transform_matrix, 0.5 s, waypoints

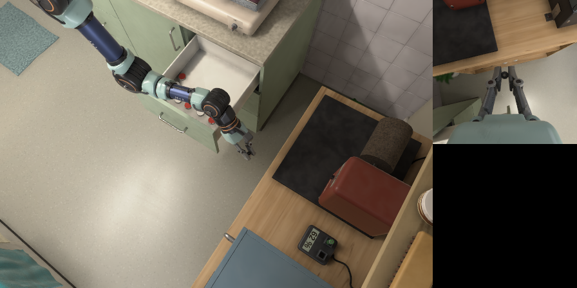R 490 227 308, 62 9 -78, 16 -99 0, 13. Base. Camera 767 4 1337, -34 14 -93, 57 82 -8
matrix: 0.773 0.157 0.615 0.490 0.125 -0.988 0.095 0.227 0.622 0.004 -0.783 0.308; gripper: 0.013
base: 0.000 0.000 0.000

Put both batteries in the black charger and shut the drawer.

matrix: 0.773 0.157 0.615 0.490 0.126 -0.988 0.094 0.227 0.622 0.004 -0.783 0.308; gripper: 0.000
base: 0.156 -0.002 0.000
